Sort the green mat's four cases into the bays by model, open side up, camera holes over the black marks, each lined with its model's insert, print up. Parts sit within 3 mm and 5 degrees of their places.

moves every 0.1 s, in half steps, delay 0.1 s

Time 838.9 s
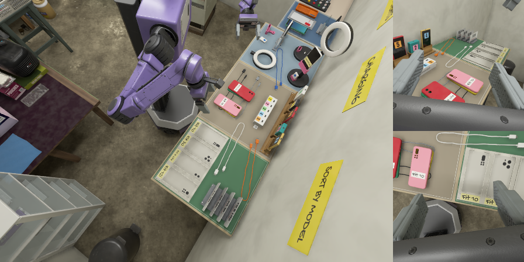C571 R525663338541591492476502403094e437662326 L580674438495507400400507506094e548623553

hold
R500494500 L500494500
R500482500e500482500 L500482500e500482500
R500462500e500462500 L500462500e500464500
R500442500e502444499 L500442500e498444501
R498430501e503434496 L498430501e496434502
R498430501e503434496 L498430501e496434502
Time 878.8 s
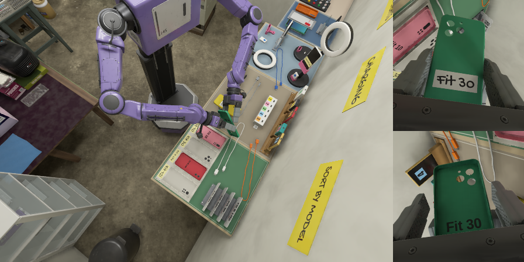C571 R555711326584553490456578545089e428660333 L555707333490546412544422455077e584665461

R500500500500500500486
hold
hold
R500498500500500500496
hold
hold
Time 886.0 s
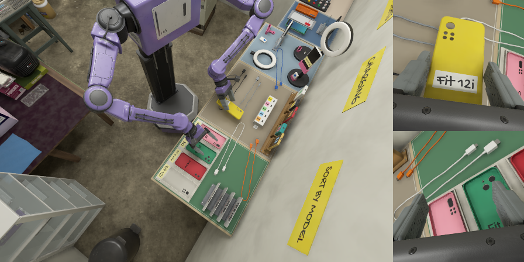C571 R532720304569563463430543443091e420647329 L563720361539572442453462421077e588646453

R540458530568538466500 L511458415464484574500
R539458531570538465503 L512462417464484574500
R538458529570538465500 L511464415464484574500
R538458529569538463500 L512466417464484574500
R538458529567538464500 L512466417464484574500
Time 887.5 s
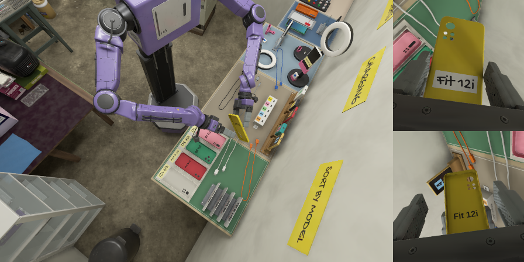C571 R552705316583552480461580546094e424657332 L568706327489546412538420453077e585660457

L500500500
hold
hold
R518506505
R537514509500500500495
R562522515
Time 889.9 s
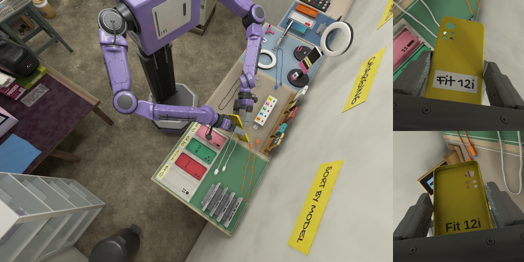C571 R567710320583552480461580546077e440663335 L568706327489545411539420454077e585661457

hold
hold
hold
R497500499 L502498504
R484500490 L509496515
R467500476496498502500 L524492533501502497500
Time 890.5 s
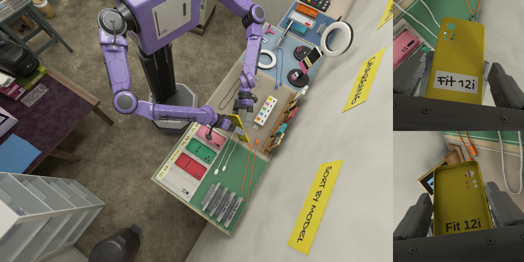C571 R567710319583552480461580546077e440662335 L569706327489545412539420454089e585661457

R440504457487494506500 L543490555504504489500
R417508442475486512500 L562488575508506479500
R395516428458478520500 L577486594515510462500
R382520418446472525500 L588486609521514446500
R374524411437466530500 L591482619528518432500
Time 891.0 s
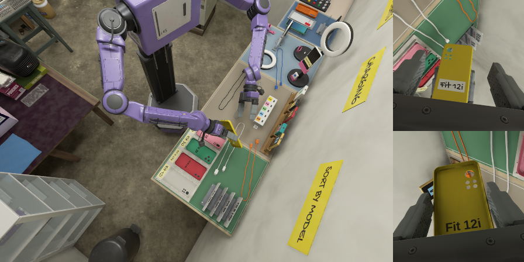C571 R555711310581554479454583532077e432658332 L578704339492550414528418450089e590655465

R374524409431464532500 L589478624530520422503
R374524406429462533500 L583472629531520419500
R376524406428462534500 L577468632530522418500
R380522404428460536500 L570464635530522418500
R381522401428460536500 L565460639530524418500
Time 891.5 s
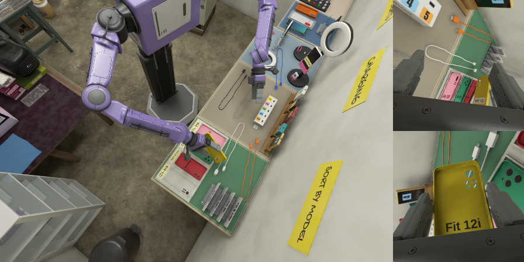C571 R532716293576558472436575482077e419646329 L593700362510565425483427434092e595640481

R382520399428460536500 L560458642529524416500
R381522397428460536500 L555454646529524416500
R385524395428462536500 L549454647528522418500
R388526398432462534500 L544454645527522421500
R398530404439466531500 L535462636524520429500
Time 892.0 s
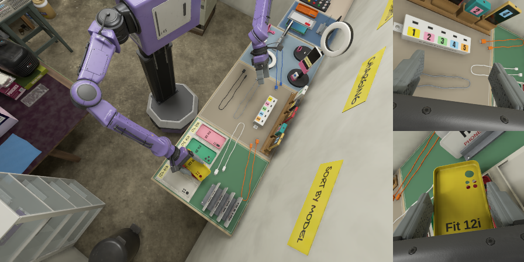C571 R511720274572560464434541437077e413638329 L603692389535567434442460429092e592632503

R410536412447470527500 L529470623521518437500
R429546429459478521500 L522484603517516448500
R449554447470484516500 L515496584514512458500
R468556469 L509510558511510471500
R483550483491496504500 L506518537507506481500
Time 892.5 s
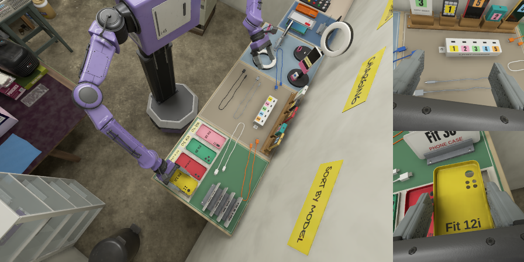C571 R496727259570558458443510419077e411644330 L607688410551559438426494433092e580633524

R493536494
hold
R500508500
hold
hold
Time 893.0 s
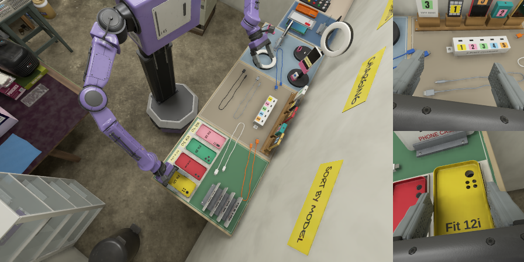C571 R495733258569558457444507418077e413649331 L608690413553558438424500435092e577634528

hold
R500506500
R502510499 L500500500
R500514500
R501512497
R501510497
R500506496
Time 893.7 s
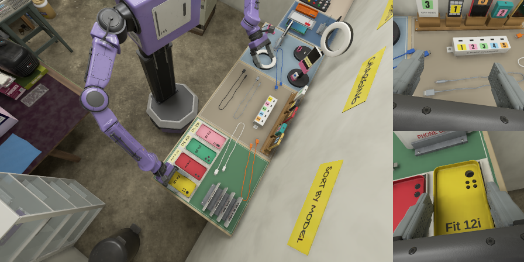C571 R495734258569558457444507418077e414651331 L608690413553558438424500435092e577634528

R502504495
R502502495498500501500
R501502497495500503500
R499502498490500502500
R500502500489500501500
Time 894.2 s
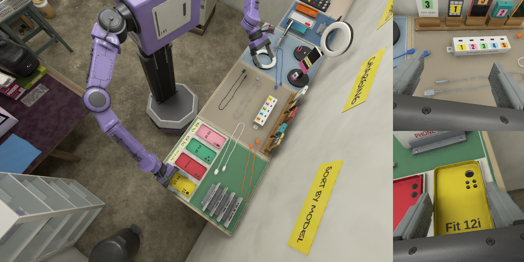C571 R495735257569558457444506418077e415652331 L608690413553558438424500435092e577634528

R500504500489500501500
R499504503492500502500
hold
hold
hold
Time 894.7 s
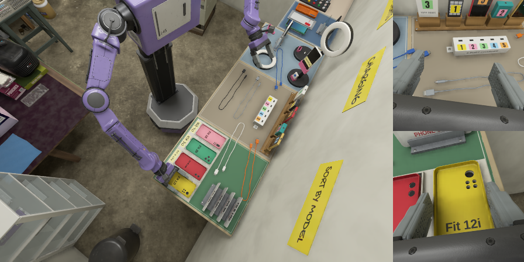C571 R495736257569556453443501417077e413655333 L608690413553558438424500435092e577634528

R501500502
hold
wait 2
R500498500500500500510
R500498500500500500508
hold
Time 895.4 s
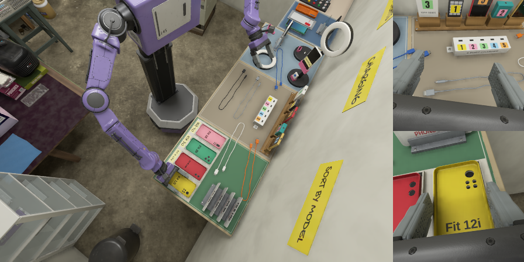C571 R495736257569556453444500417087e413655333 L608690413553558438424500435092e577634528

hold
R500498500
R498486501
R500468500
R500440500
R500420500
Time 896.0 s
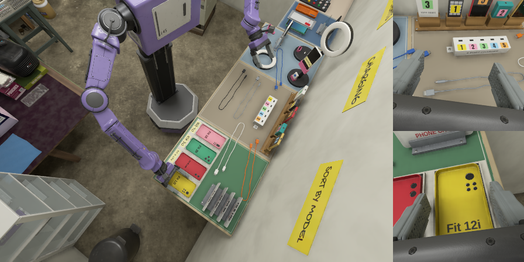C571 R495734257568556453443500418085e411652332 L608690413553558438424500435092e577634528

R501410502
R498414501
R498430501
R498448501
R500468500
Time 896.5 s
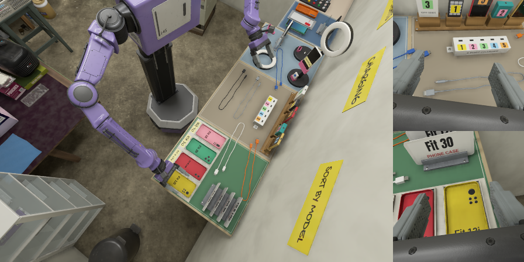C571 R495720257568556453443500418085e408642331 L608690413553558438424500435092e577634528

hold
R500494500
hold
hold
B501500498
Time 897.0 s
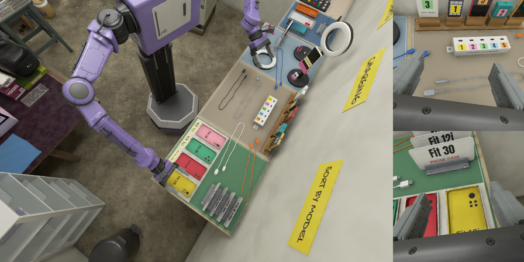C571 R495716257568556453443500418085e407638331 L608690413553558438424500435092e577634528

B503500490
B505500479
B508500466
R496502497 L498500496 B512500456
L498500496 B515499446
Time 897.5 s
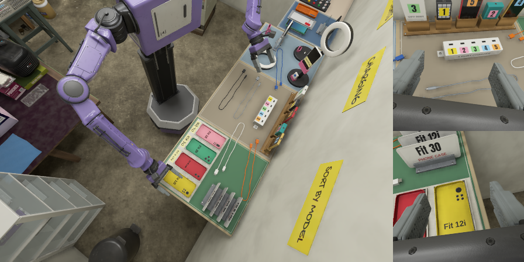C571 R484716254565556449438500421085e402638332 L607690403549558435420500440092e582634521

B517499437
R497502499 L500502496 B519499429
R496500500 L498500496 B521499424
B522498418
B523498414
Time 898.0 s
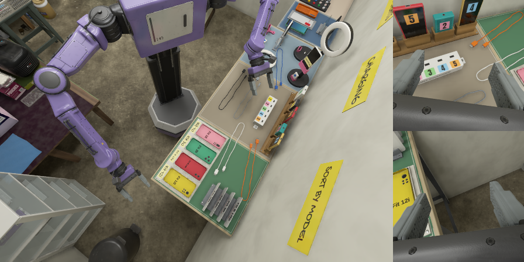C571 R443716247552556435422500438085e382638341 L596690363533558425408500460092e599634486

B523498412
B523498414
R498498501 B523498414
B523498417
B521498422
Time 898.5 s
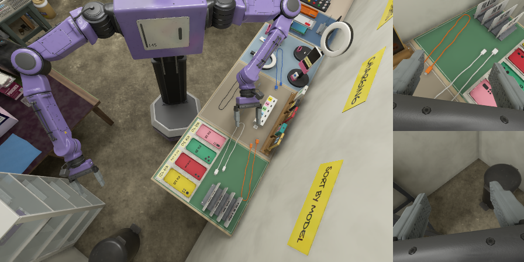C571 R384716255528556422406500466085e355638366 L567690314507558419400500491092e609634425

R500500500 B519498429
B517499437
R503498501 L502498504 B515499445
B512499454
B510499464
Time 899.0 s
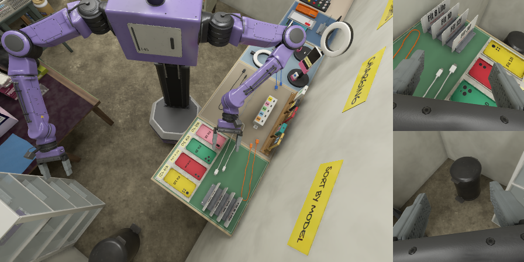C571 R351716268512556418401500485085e346638381 L542690291491558419401500511092e606634394

R504498498 B507499476
L504500503 B503499488
R505498497
hold
hold
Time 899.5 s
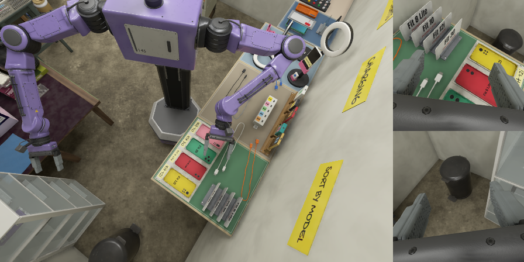C571 R342716273507556417400500491085e342638388 L534690285486558420401500517092e603634381

hold
L499500498
hold
hold
L498506492501502502500 B500500500
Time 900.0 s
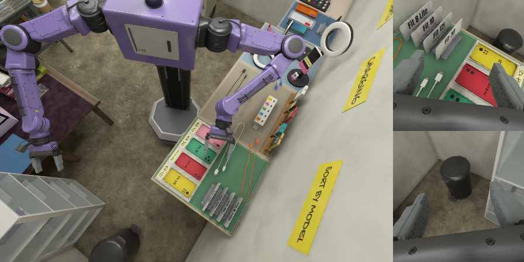C571 R342716273507556417400500491085e342638388 L534690285486558420401500517092e603634381

L495514480502506504484
L488530455503514507500
L482544429502524510477
L479560399503532512500
L475570377503538512479
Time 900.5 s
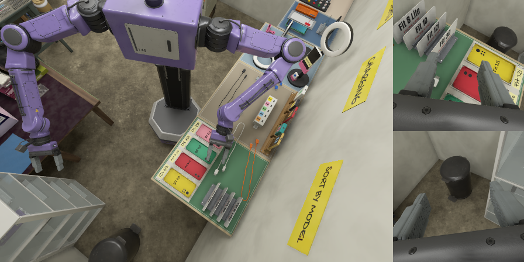C571 R342716273507556417400500491085e342638388 L532694278478558421403496524057e602634377

L475572362503540512500
L476568354502542508487
L480558355497538504500
L486544361494534496500
L494532379491526491500
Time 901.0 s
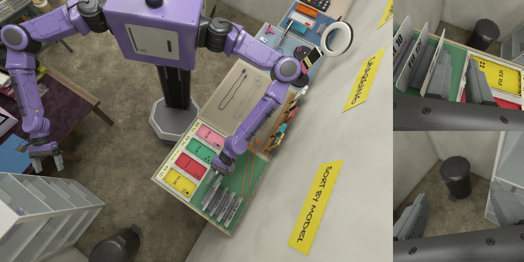C571 R342716273507556417400500491085e342638388 L528707253456558431413490547023e592632354

L501526402489518485500
L503524435491510486500
L505524463
L503520483
hold
